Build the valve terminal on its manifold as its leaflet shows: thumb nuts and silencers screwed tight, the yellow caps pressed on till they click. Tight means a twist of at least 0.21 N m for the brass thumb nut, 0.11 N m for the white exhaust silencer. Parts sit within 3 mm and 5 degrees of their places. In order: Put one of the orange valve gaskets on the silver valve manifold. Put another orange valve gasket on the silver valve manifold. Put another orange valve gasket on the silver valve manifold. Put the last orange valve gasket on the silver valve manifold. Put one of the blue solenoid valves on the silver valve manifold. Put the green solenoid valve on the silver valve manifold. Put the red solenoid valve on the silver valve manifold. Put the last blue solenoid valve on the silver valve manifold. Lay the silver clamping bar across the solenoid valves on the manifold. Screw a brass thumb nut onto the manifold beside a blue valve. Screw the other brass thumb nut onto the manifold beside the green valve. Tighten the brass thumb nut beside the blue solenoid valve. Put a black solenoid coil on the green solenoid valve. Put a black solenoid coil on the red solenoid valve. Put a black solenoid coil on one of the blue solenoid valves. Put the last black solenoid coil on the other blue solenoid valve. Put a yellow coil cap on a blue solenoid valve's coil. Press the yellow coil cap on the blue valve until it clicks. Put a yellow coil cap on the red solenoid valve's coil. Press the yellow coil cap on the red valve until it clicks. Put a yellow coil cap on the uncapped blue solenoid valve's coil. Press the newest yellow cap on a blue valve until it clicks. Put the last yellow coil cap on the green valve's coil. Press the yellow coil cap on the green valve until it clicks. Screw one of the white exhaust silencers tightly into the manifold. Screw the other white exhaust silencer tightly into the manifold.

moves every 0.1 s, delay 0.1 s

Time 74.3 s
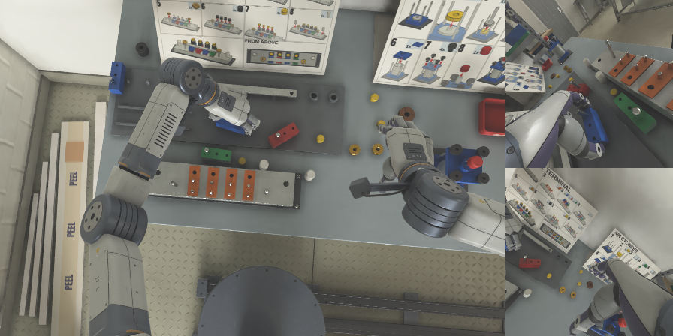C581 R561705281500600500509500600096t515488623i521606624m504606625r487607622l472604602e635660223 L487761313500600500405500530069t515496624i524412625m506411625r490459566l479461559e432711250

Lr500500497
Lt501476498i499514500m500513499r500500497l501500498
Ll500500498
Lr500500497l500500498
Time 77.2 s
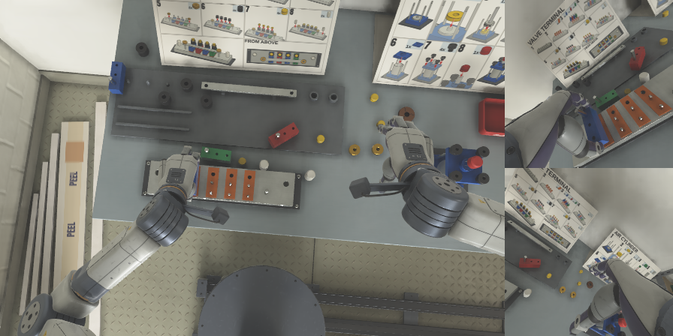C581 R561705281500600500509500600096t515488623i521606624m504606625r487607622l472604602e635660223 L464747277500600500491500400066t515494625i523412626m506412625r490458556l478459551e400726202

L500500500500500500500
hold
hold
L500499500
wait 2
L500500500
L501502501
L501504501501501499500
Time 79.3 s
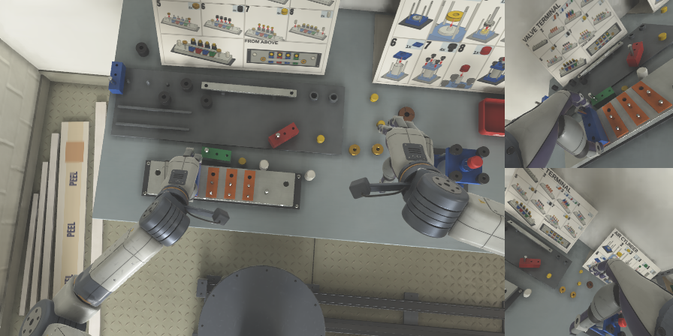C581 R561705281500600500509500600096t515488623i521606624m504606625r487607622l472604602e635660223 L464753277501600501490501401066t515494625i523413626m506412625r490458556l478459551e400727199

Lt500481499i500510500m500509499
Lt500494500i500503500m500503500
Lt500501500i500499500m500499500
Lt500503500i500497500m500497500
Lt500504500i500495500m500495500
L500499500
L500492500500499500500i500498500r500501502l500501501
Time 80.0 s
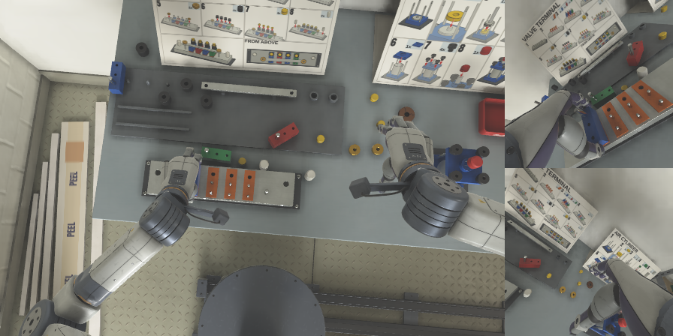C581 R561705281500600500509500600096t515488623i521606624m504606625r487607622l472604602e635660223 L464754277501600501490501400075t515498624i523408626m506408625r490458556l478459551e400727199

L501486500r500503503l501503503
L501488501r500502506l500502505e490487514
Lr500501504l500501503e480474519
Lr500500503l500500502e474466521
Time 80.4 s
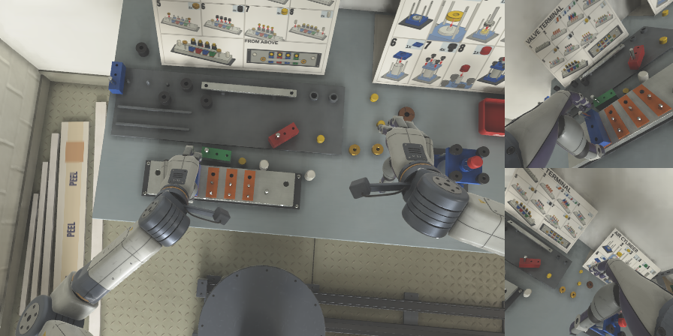C581 R561705281500600500509500600096t515488623i521606624m504606625r487607622l472604602e635660223 L465750277501600501491501400077t514499624i523407626m506407625r490460560l478461555e399725202

L499500500r500500502l501500502e476465521
Lr500500502e480466520
Lr500500502e483467520
Lr500500502l500500502e486469518
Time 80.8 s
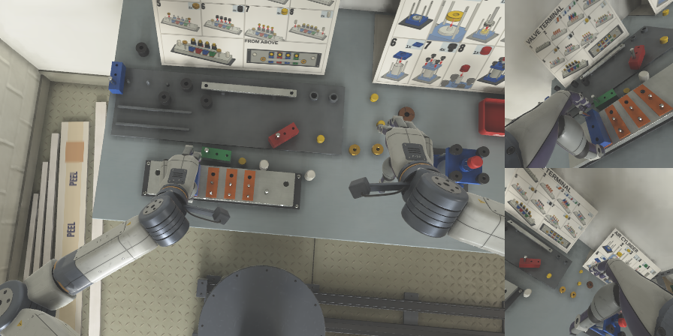C581 R561705281500600500509500600096t515488623i521606624m504606625r487607622l472604602e635660223 L464750277501600501491501400077t514499624i523407626m506407625r490460563l479461557e390712210

Lr500500502e489470518
Lr500500502l500500502e491471517
Le493472516
Le495474515
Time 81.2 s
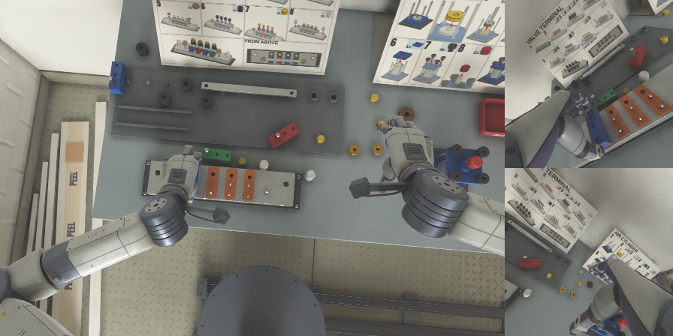C581 R561705281500600500509500600096t515488623i521606624m504606625r487607622l472604602e635660223 L464750277501600501491501400077t514499624i523407626m506407625r490460566l479461559e386701216

Le496475514
Le497476514
Le498475514
Le499477513
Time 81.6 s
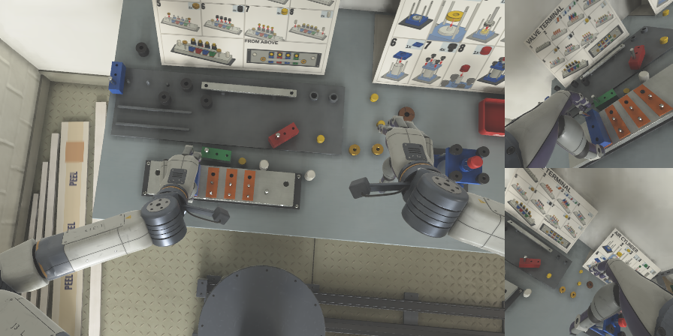C581 R561705281500600500509500600096t515488623i521606624m504606625r487607622l472604602e635660223 L464750277501600501491501400077t514499624i523407626m506407625r490460566l479461559e384691222

Le500478512
Le501479512
Le502477513
Le504479513
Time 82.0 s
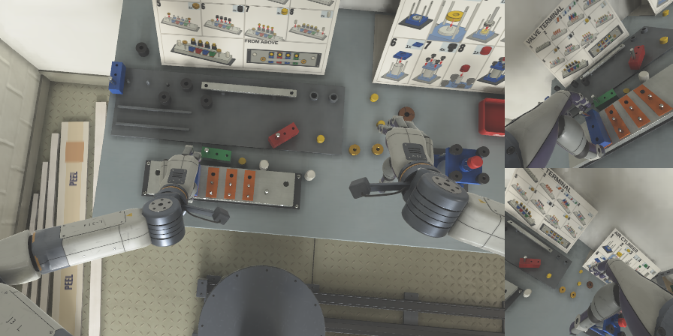C581 R561705281500600500509500600096t515488623i521606624m504606625r487607622l472604602e635660223 L464750277501600501491501400077t514499624i523407626m506407625r490460566l479461559e384683227

Le504477513
Le505477513
Le506477513
Le507475514
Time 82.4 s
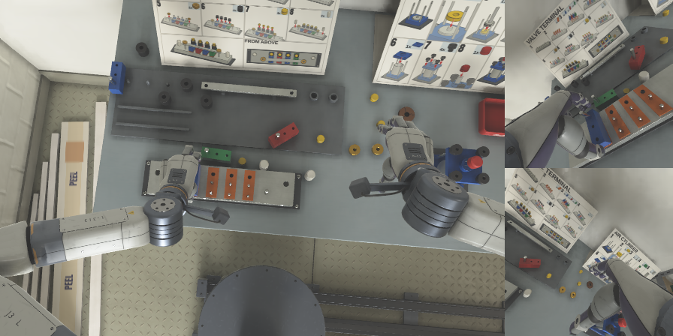C581 R561705281500600500509500600096t515488623i521606624m504606625r487607622l472604602e635660223 L464750277501600501491501400077t514499624i523407626m506407625r490460566l479461559e385674232

Le509473515
Le511473516
Le513473515
L501493502500496500500t501503500i500497500m500497500e514477514
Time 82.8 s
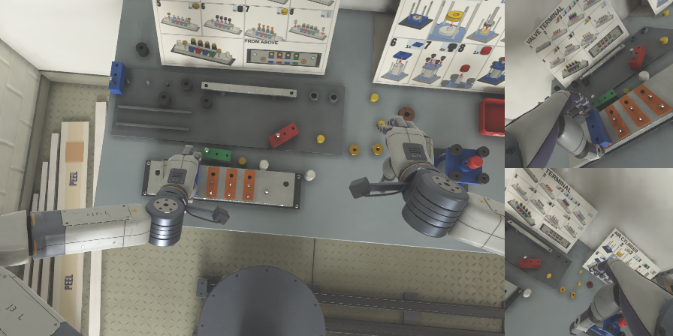C581 R561705281500600500509500600096t515488623i521606624m504606625r487607622l472604602e635660223 L464750277501600501491501400077t514499624i523407626m506407625r490460566l479461559e388664237

L504478505500487500500e513481513
L507471508499477500500e518487517
L510477511499469500500t500501500e527493526
L511489513499464501500e536500533
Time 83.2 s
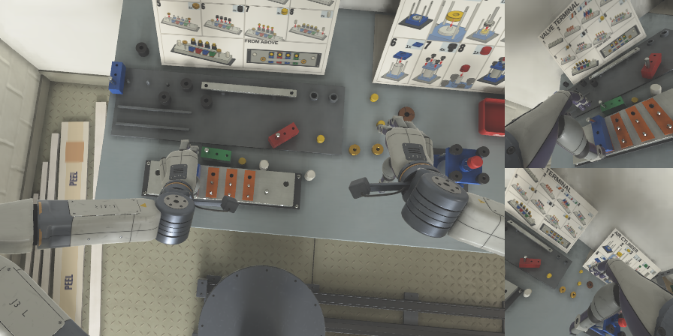C581 R561705281500600500509500600096t515488623i521606624m504606625r487607622l472604602e635660223 L466742279501600501511501401083t515502624i523404626m506404625r490460566l479461559e393656243

L512498514499463501500e542505534
L512503515499462501500
L512505515499462500500
L511505514500462500500
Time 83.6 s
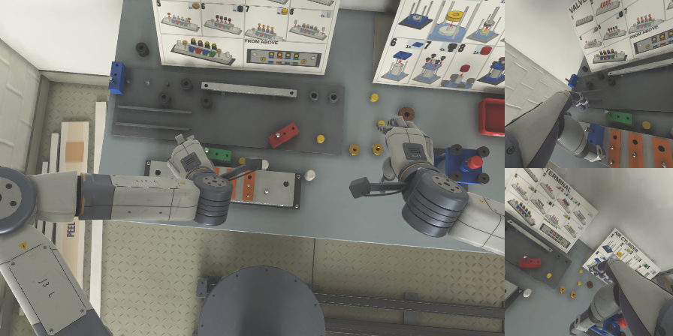C581 R561705281500600500509500600096t515488623i521606624m504606625r487607622l472604602e635660223 L470741285500600501557500418083t515502624i523404626m506404625r490460566l479461559e407657255

L511505513500463500500e536514519
L511507514500463501500e535515516
L512509514499463501500e535515514
L510511513499467500500
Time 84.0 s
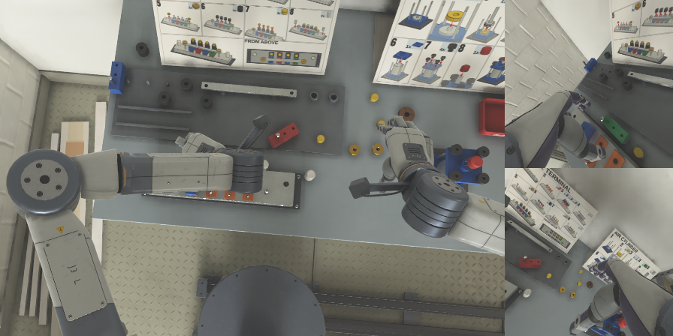C581 R561705281500600500509500600096t515488623i521606624m504606625r487607622l472604602e635660223 L474743290500600501590500456083t515502624i523404626m506404625r490460566l479461559e421663262

L507513509500476500500
L503511505500486500500
L501508502
hold
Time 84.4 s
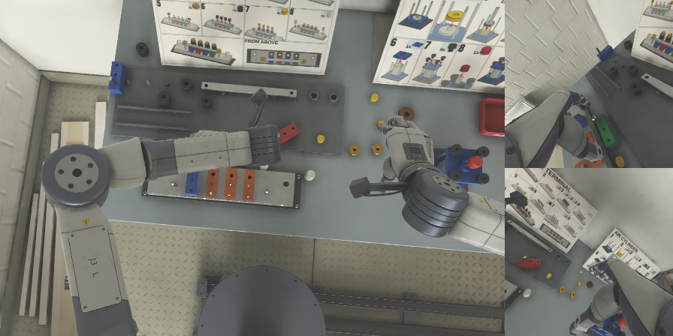C581 R561705281500600500509500600096t515488623i521606624m504606625r487607622l472604602e635660223 L477748294500600500599500484083t515502624i523404626m506404625r490460566l479461559e430669265

L500500500500500500500
hold
hold
L500500500
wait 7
L500508500
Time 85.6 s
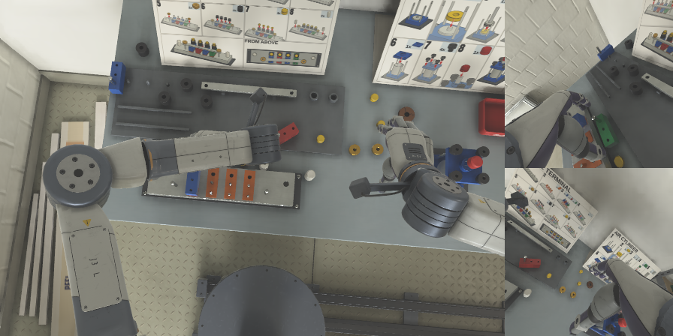C581 R561705281500600500509500600096t515488623i521606624m504606625r487607622l472604602e635660223 L477748294500600500599500484083t515502624i523404626m506404625r490460566l479461559e430670265

L499518500
L499529500
L500533500
L500529500
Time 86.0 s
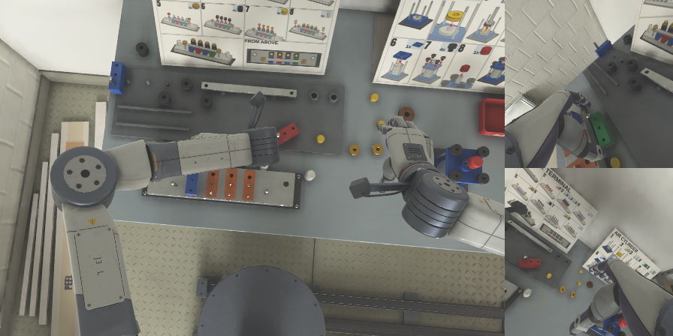C581 R561705281500600500509500600096t515488623i521606624m504606625r487607622l472604602e635660223 L477756294500600500599500484083t515502624i523404626m506404625r490460566l479461559e431673265

L500521500t500494500i500505500m500506500e507509500
L500512500501500500500t500488500i500511500m500512500
Lt500488500i500511500m500512500
Lt500498500i501500500m500501500
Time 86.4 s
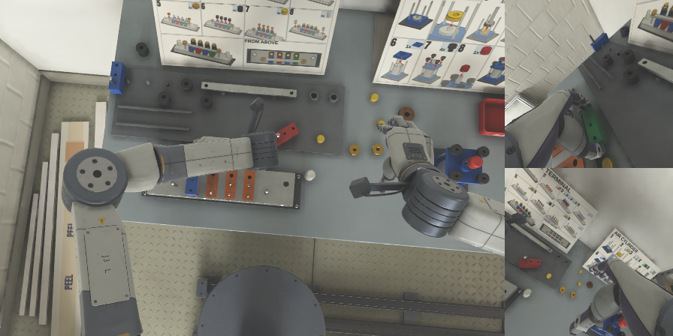C581 R561705281500600500509500600096t515488623i521606624m504606625r487607622l472604602e635660223 L477763294500600500599500484069t515496624i523411626m506411625r490460566l479461559e434678265

L500500500t500490500i500502500m500503499r500499498l500500499
Lt501480499i499507500m500507499r500500497l501500497
Lt501476499i499511500m500511499
Lm500511499r500500497l501499497
Lt501476498i499513500m500514499r500500497l501499497
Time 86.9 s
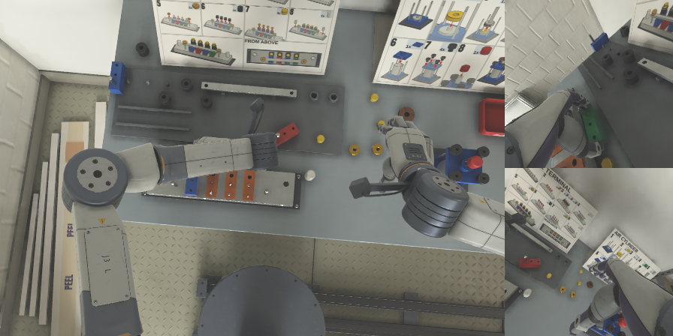C581 R561705281500600500509500600096t515488623i521606624m504606625r487607622l472604602e635660223 L477763294500600500599500484067t515493624i523411625m506411625r490460563l479461557e434678265

Lm500514498
Lr500500497l500500498
hold
L500496500m500513498r500499497l500500498
L500488500500501500500
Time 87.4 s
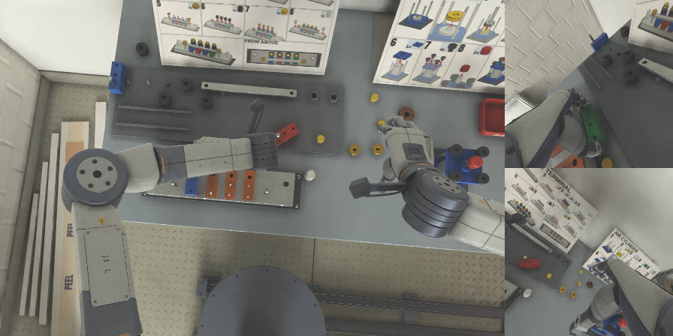C581 R561705281500600500509500600096t515488623i521606624m504606625r487607622l472604602e635660223 L477763294500600500599500484066t515493625i523412626m506412625r490460559l479460554e434678265

L503476498500506500500
L507465493500515500500r499499498l500499499
L512463488500524500500
L515470484500532500500e492474500
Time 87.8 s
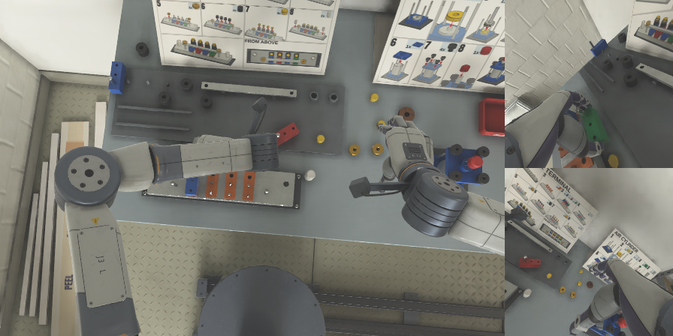C581 R561705281500600500509500600096t515488623i521606624m504606625r487607622l472604602e635660223 L478756293500600500597500477067t515493625i523412626m506412625r490459557l479460552e431674265

L516482483500536500500r500498499l500499499e495477500
L517491483500537500500
L517494483500537500500
L517494483500537500500
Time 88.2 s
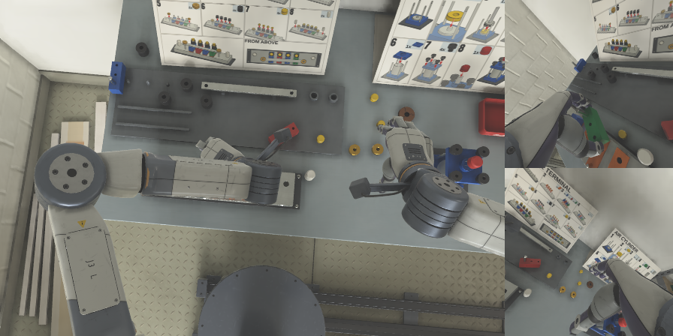C581 R561705281500600500509500600096t515488623i521606624m504606625r487607622l472604602e635661223 L484747287500600501577500436067t515493625i523412626m506412625r490457556l478458551e429665265

L517495483500537500500e493487498
L517496482500537500500e492487497
L517497483500537500500e492486497
L517500482500537500500e491490496
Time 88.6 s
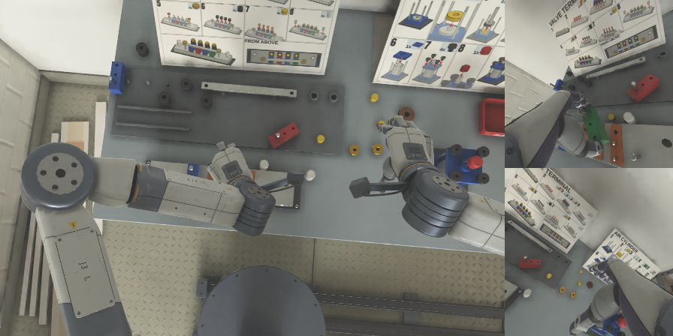C581 R561705281500600500509500600096t515488623i521606624m504606625r487607622l472604602e635659223 L491745280500600500537500407066t515493625i523412626m506412625r490457556l478458551e426660264

L515502486500532500500e493492497
L510507489500523500500
L506507494500513500500
L502505497500506499500
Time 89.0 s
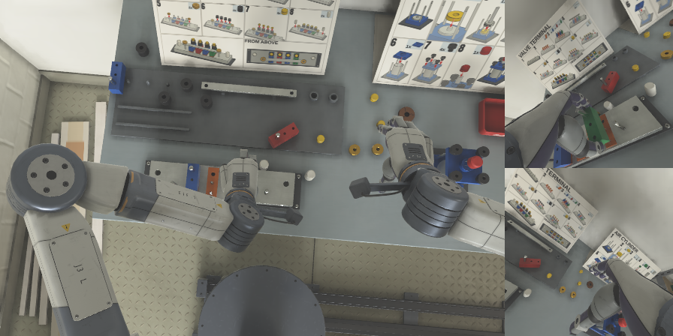C581 R561705281500600500509500600096t515488623i521606624m504606625r487607622l472604602e635660223 L496746275500600501496501400066t515493625i523412626m506412625r490457556l478458551e424657263

hold
L500500500
hold
hold
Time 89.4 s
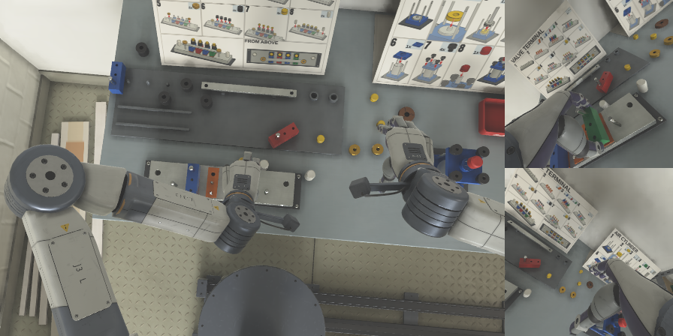C581 R561705281500600500509500600096t515488623i521606624m504606625r487607622l472604602e635660223 L497747274500600501490501400066t515493625i523412626m506412625r490457556l478458551e423658263

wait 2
L499501501
L499502501
L499504502499500500500
L500505501
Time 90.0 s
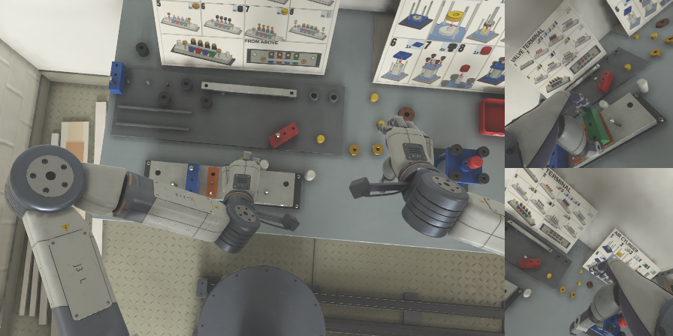C581 R561705281500600500509500600096t515488623i521606624m504606625r487607622l472604602e635660223 L497748274500600501490501400066t515493625i523412626m506412625r490457556l478458551e423659263

L500505500
L500505499t500476497i500512499m499513498
L500506500
L500506500
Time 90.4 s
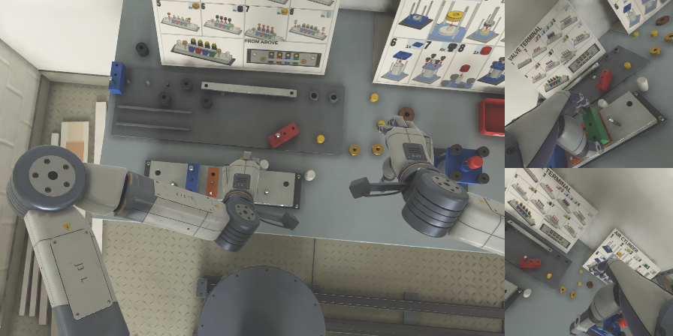C581 R561705281500600500509500600096t515488623i521606624m504606625r487607622l472604602e635660223 L496750274500600500490500400067t515494625i524412625m506412625r490457556l478458551e423660263

L501506500
L500505500
L500505500
L500505500
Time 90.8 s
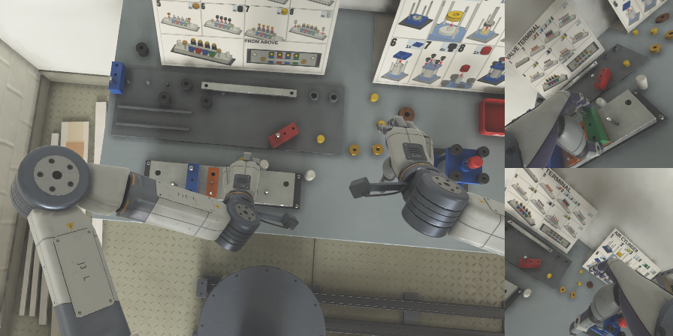C581 R561705281500600500509500600096t515488623i521606624m504606625r487607622l472604602e635660223 L497752274500600500490500400066t515494624i524412625m506412625r490457556l478458551e423662263

L500504500e499508499
hold
hold
hold
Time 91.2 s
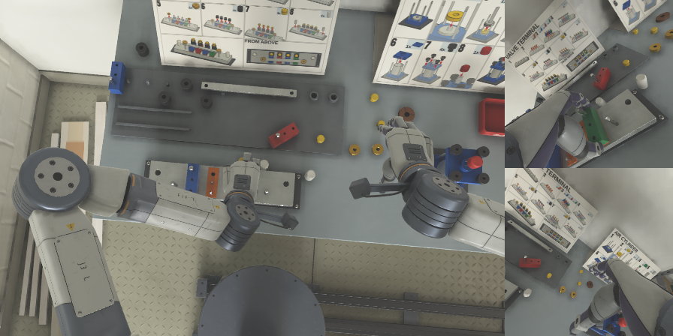C581 R561705281500600500509500600096t515488623i521606624m504606625r487607622l472604602e635660223 L497753274501600500490500400066t514494624i524413625m506412625r490457556l478458551e423664263

hold
Lt501481499i500508500m500509499
Lt500494500i500503500m500503500
Lt500501500i500499500m500499500
Lt500503500i500497500m500497500
Lt500505500i500495500m500495500
L500499500t500505500i500494500m500494500r500502504l500501504
L500493500i500497500m500497500r500501504l500501503
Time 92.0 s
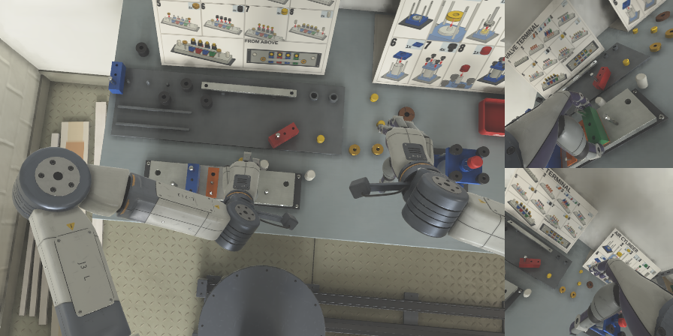C581 R561705281500600500509500600096t515488623i521606624m504606625r487607622l472604602e635660223 L497754274500600500490500400073t514497624i524409625m506409625r490457556l478458551e423664263

L500484500t500503500i500497500m500497500r500502507l501502506
L502470503500502500500r500501504l500500503
L505459507500506500500r500500504l500500503e493468495
L512459517500514500500r500500502l500500502e493464494
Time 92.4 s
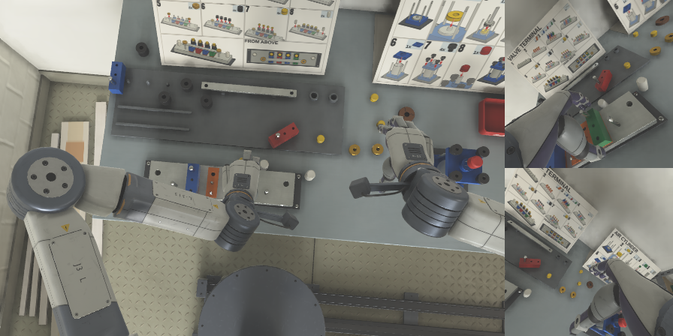C581 R561705281500600500509500600096t515488623i521606624m504606625r487607622l472604602e635660223 L497748275500600500490500401082t514502624i524405625m506405625r490459562l478460556e421661262

L518469526500523500500r500500502e496469494
L524486535500530500500t501500500r500500502e500480497
L527500539500534500500r500500502l501500501e510488502
L528509541500535500500r500501501e518494506
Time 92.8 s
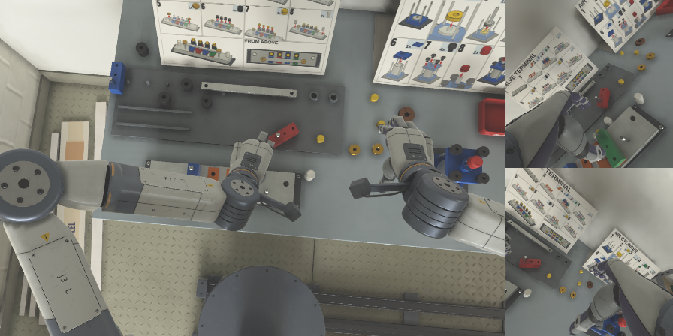C581 R561705281500600500509500600096t515488623i521606624m504606625r487607622l472604602e635660223 L503736283500600500464500407083t515502624i524404625m506404625r490459565l478460558e420649260

L527512541500534500500r500501501e520500508
L525514536500531500500l500501501e522507509
L522515530500527500500e527508510
L517516524501521499500e523508508
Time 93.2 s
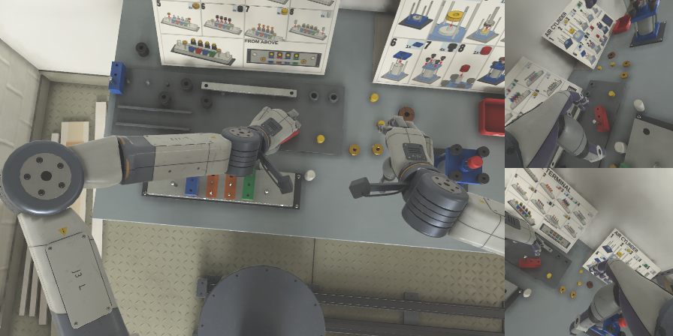C581 R561705281500600500509500600096t515488623i521606624m504606625r487607622l472604602e635660223 L513740298499600499427499431083t515502624i524404625m506404625r490460566l479460559e427648263

L511515517501513499500e513516506
L505513509501506499500e502518503
hold
hold
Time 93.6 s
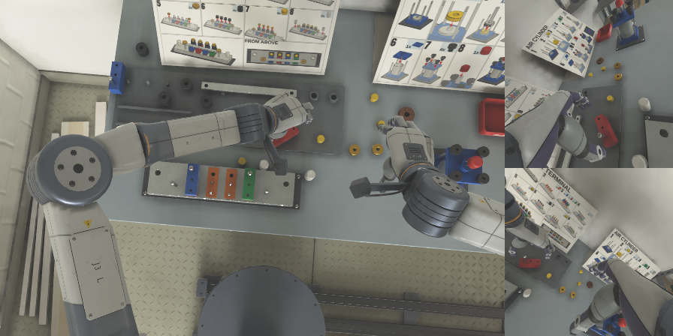C581 R561705281500600500509500600096t515488623i521606624m504606625r487607622l472604602e635660223 L518746305500600500415499448083t515502624i524404625m506404625r490460566l479461560e434653266

hold
hold
hold
hold
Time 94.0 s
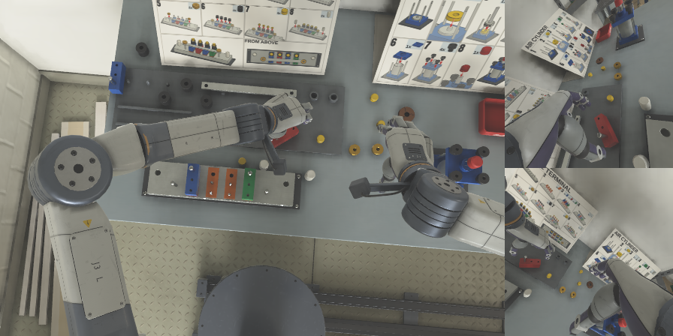C581 R561705281500600500509500600096t515488623i521606624m504606625r487607622l472604602e635660223 L518746306500600500415500448083t515502624i524404625m506404625r490460566l479461560e433654266

hold
L500508500500501500500e499512501
L500517500e497522501
L500529500e501528502
L500533501
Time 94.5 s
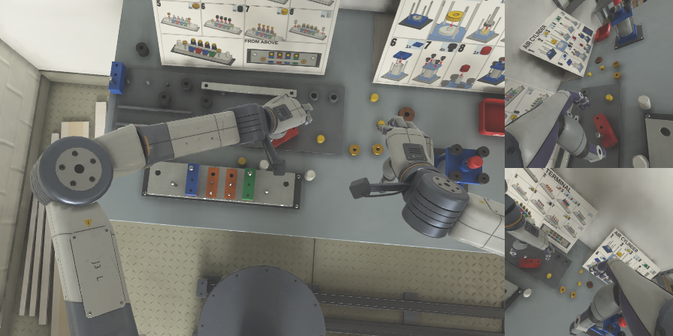C581 R561705281500600500509500600096t515488623i521606624m504606625r487607622l472604602e635660223 L518749305500600500414500449083t515502624i524404625m506404625r490460566l479461560e433657266

L500530500
L500522500t500493500i500507500m500506500
L500511500500500500500t500487500i500513500m500512500
L500505499t500488500m500512500
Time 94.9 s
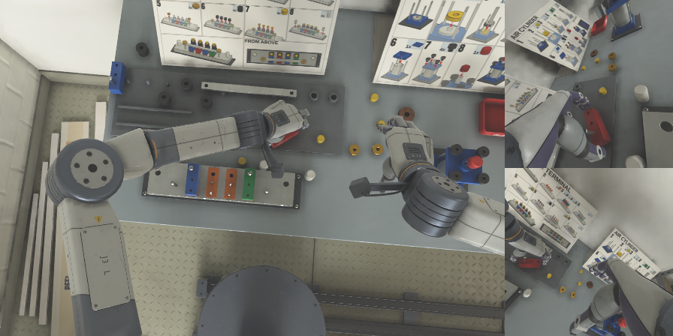C581 R561705281500600500509500600096t515488623i521606624m504606625r487607622l472604602e635660223 L518760306500600500414500449081t515501624i524406625m506405625r490460566l479461560e434666266

L500501500t500495500i499502500m500502500r500500499
Lt500486500i499505500m500503499r500500497l500499498
Lt501476499i499509500m500507499l501500497
Lt501475498i499511500m500509499r500500497l501499497
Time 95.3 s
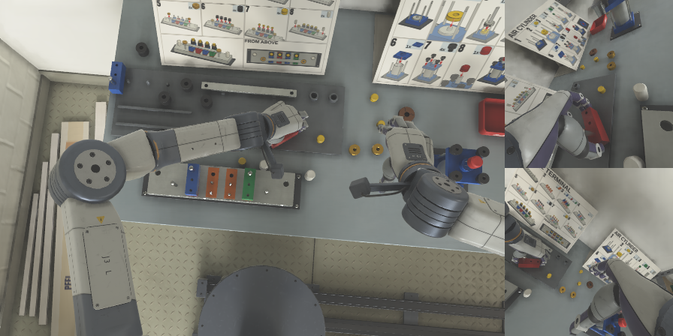C581 R561705281500600500509500600096t515488623i521606624m504606625r487607622l472604602e635660223 L518761306500600500414500449069t515495624i524412625m506412625r490460565l479461559e435667266

Lt502474498i499514500m500512499r500500497l501499497
Lr500500497
Lr500500497l500500498
Lr500500497l500500498
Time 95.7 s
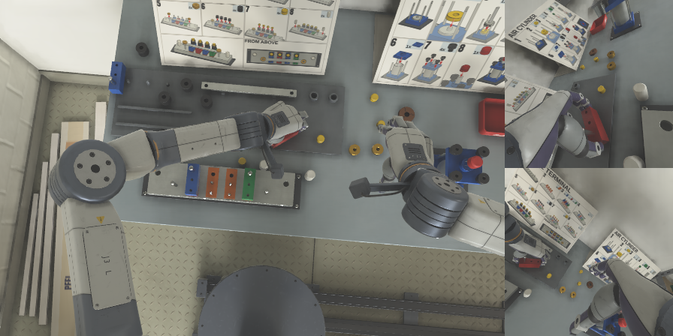C581 R561705281500600500509500600096t515488623i521606624m504606625r487607622l472604602e635660223 L518761306500600500414500449067t515494624i524412625m506412625r490460561l479460555e435667266

hold
L500496500r500499497l500499498
L500488500
L500472500
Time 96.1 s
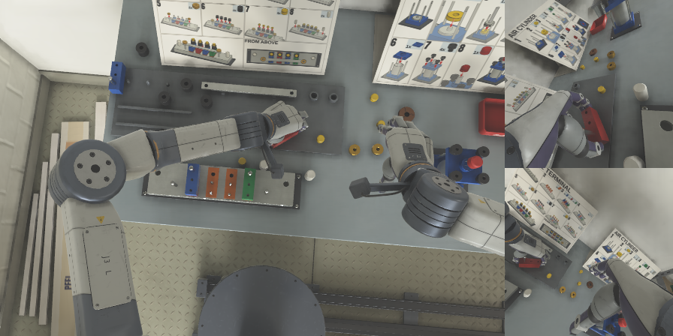C581 R561705281500600500509500600096t515488623i521606624m504606625r487607622l472604602e635660223 L518761305500600500414500449067t515494624i524412625m506412625r490460558l479460553e435666266

L499454500500501500500r499499499l500499498e490468497
L495445497500507500500e482469494
L489446493500516500500e470485490
L482456488499525500500r500498499e464506488
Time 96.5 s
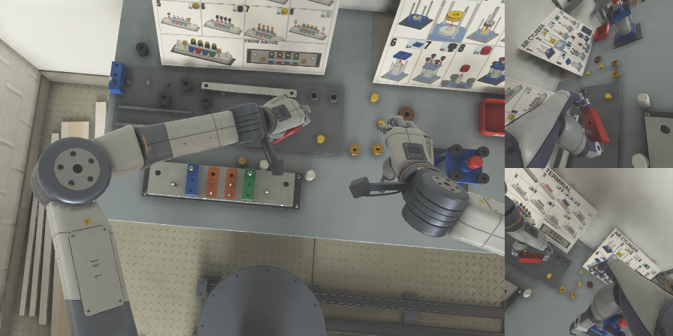C581 R561705281500600500509500600096t515488623i521606624m504606625r487607622l472604602e635660223 L517746305500600500413500451067t515494625i524412625m506412625r490459557l478458551e431657265

L477471485499533500500
L474484483499537500500
L473493482499540499500
L473497482499539499500
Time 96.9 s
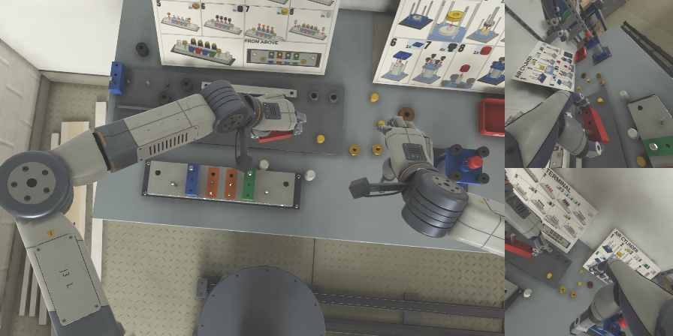C581 R560705281500600500509500600096t515488623i521606624m504606625r487607622l472604602e635660223 L510733300499600500401499488067t515494625i524412625m506412625r490457556l478458551e418662261

L473499481499540500500e495514497
L473499482500539500500e499508499
L474499482500539500500e502503501
L473500482499539500500e504504502
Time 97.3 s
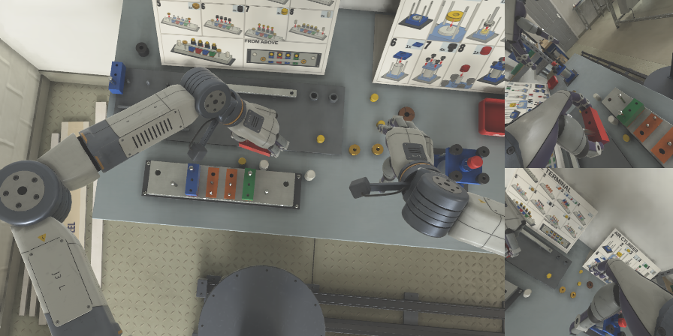C581 R561705281500600500509500600096t515488623i521606624m504606625r487607622l472604602e635660223 L499732293500600500408500539067t515494625i524412625m506412625r490457556l478458551e414668259

L473499482499540500500e504501502
L473499482499540500500e504499502
L473500482500540501500
L473501482500539501500
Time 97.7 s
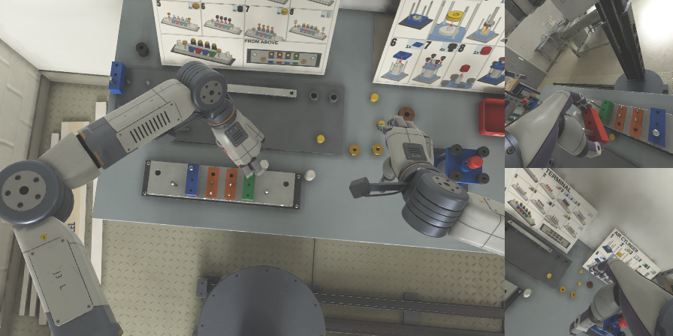C581 R561705281500600500509500600096t515488623i521606624m504606625r487607622l472604602e635660223 L489732286501600500439500579067t515494625i524412625m506412625r490457556l478458551e415668259

L473506482500539501500e505496503
L474514483499537501500e504496502
L478527485499532501500
L483536488499524501500
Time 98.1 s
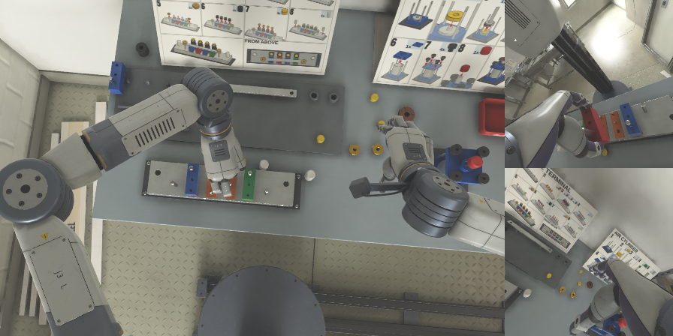C581 R561705281500600500509500600096t515488623i521606624m504606625r487607622l472604602e635659223 L479734279501600500486500599067t515494625i524412625m506412625r490457556l478458551e416667259

L490535493500514501500
L496525498
L500514500
L500505500500500500500
